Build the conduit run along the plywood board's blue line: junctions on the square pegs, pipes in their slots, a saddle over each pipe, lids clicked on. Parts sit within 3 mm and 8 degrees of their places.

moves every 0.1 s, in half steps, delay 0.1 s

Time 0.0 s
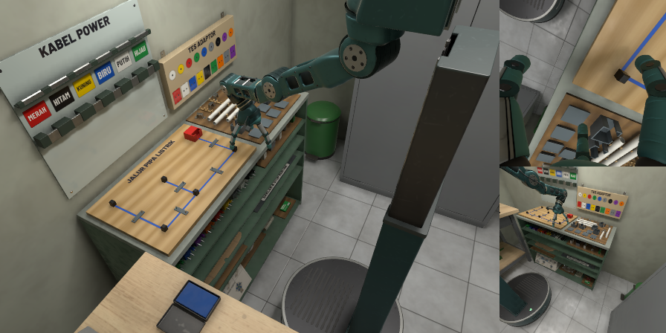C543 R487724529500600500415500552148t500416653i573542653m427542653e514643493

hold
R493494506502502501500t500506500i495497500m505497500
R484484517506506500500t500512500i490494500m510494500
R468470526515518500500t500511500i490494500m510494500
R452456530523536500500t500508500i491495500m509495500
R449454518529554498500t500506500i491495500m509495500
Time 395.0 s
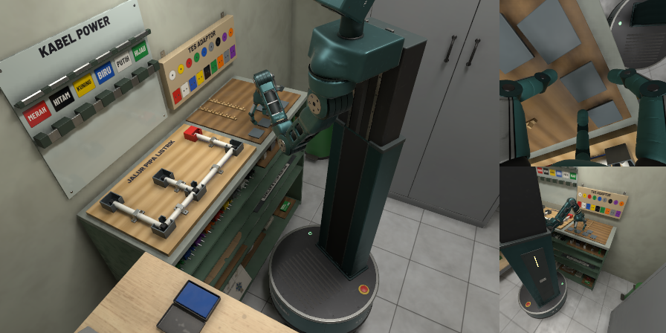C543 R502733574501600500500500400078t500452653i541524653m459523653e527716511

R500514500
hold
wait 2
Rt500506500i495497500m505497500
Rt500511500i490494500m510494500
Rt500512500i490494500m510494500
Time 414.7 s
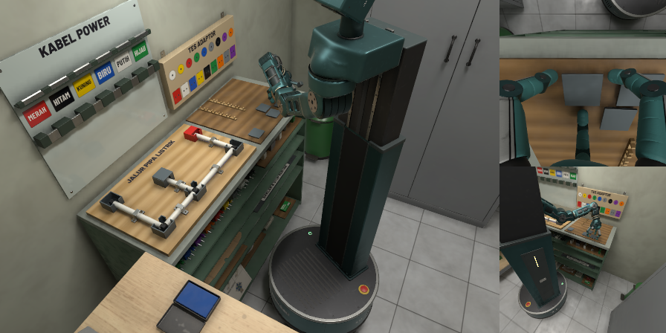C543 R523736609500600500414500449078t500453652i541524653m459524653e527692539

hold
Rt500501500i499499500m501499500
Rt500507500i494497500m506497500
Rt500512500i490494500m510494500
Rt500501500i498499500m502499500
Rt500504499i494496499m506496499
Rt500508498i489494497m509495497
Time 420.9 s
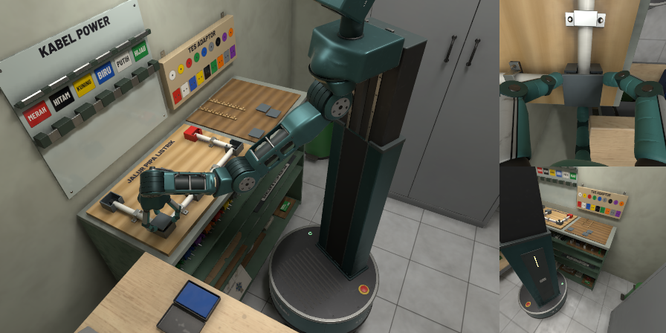C543 R415725430498600501554502416060t500461652i534520652m469518652e482688441

R500510500i490489497
R500508500i490489496
Ri489489496
R500502500i489489496m507496498
Ri490489497
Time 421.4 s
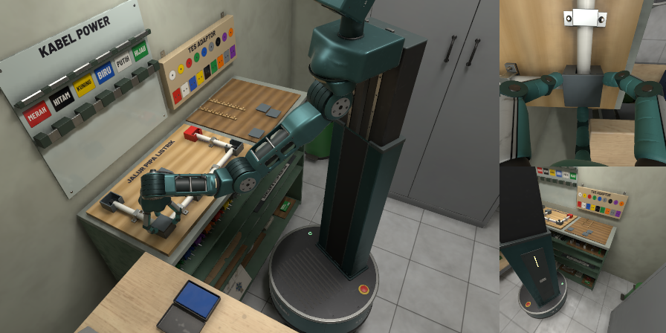C543 R415727430498600501554501416059t500461652i534519652m469518652e482688441

Rt500509498i490491497m506496498
Rt500504499i496495499m503498499
R500504500t500499500i501500500m500500501
Rt500499500m499500500
R500502500t500499500i501501500m499501500
R500498500t500498500i502501500m498501500
Rt500497500i502501500m497502500
R500484500i502501500
R500468500498502499500t500499500m497502500
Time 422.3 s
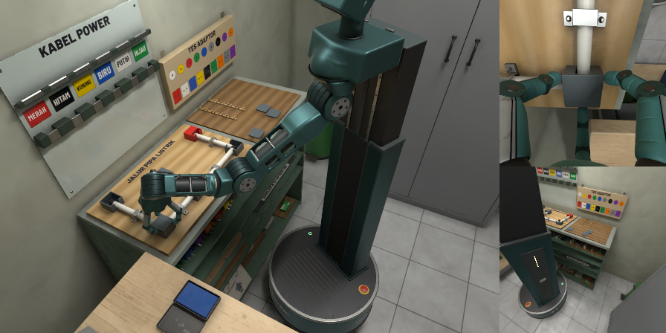C543 R415727430499600501554501416066t500457652i537521652m466520652e483688441

R499470498497504497500m497502500
R500486500
R500498500
hold
hold
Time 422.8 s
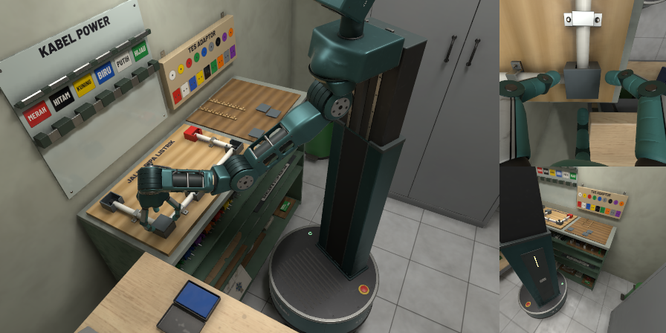C543 R415722430500600500552500415070t500456652i538522652m462522652e481686441

hold
Rt500503500i497498500m503498500
R500500500502500501500t500509500i492495500m508495500
Rt500511500i490494500m510494500
R500502500t500511500i490494500m510494500
Rt500501500i498499500m502499500
R500504500t500505499i493496498m507496498
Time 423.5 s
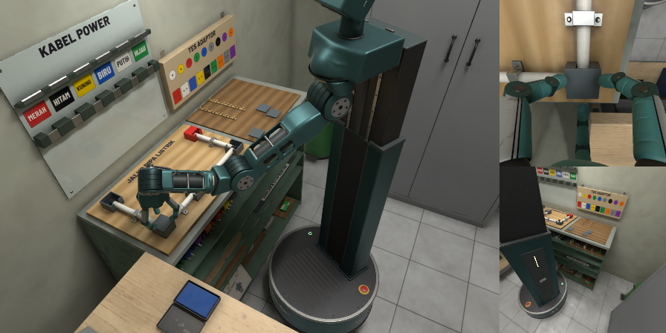C543 R415722430499600501552501415048t500468652i528516652m472516652e481686440

R500504500t500504500i497498500m503498500
Rt500503499i497498499m503498499
R500504500t500500501i501500501m499500501
R500506500t500501500i499499500m501499500
R500514500t500505499i494497498m506497498
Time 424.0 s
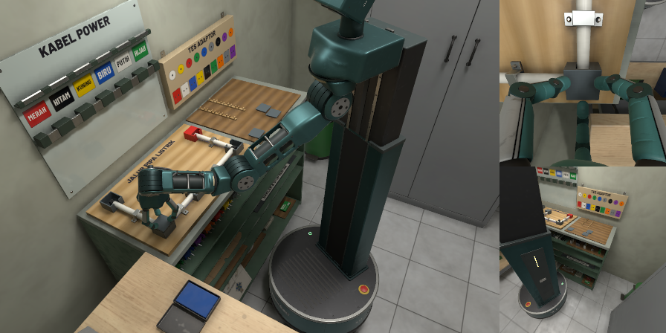C543 R415723430500600501552501415038t500472652i523514651m476514651e481686440

R500522500t500501500i499500500m500500501
R500526500t500503499i496498499m504498499
R502534499t500506498i493496498m506496498
R500534500
R500532500t500505499
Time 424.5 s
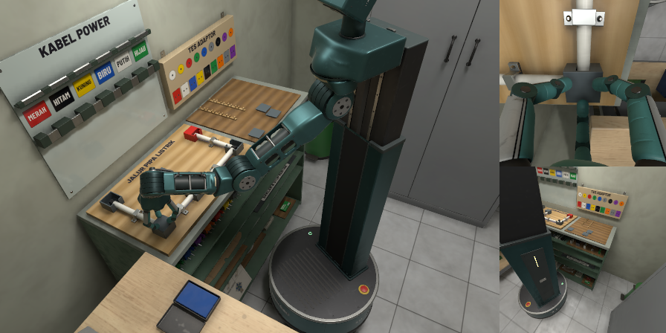C543 R414725430498600501552502415030t500475651i520511650m481511650e482687441

R503518497i498499500
R505506495t500501501i501500501m500500501
R504502493t500499502i503502502m497502502
R505500495t500495503i509505504m491505504
Rt500495503
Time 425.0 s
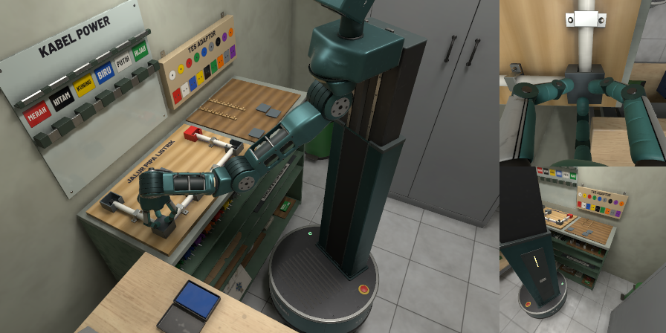C543 R414725431499600501552502415023t500477651i516509650m484509650e482687441

Rt500495502
R501504502i505503501m496502501
Rm496502501
R498500501500500500500i504502501
Rt500497501i503502501m497502501
